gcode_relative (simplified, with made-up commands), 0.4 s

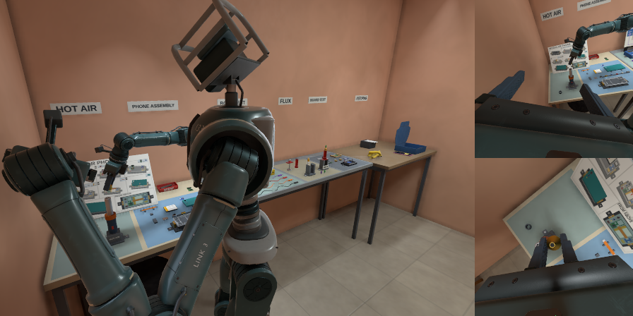R 527 -264 241, 43 0 -91, 2 -100 1, 26. L 422 174 474, 44 -86 -25, -85 -31 -43, 110. Base. Camera 92 691 637, -11 -95 -29, -99 12 0

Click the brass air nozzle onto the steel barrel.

T1 G91 G1 X-6.8 Y32.7 Z-10.8 A0.0 B0.0 C0.0 S15.3
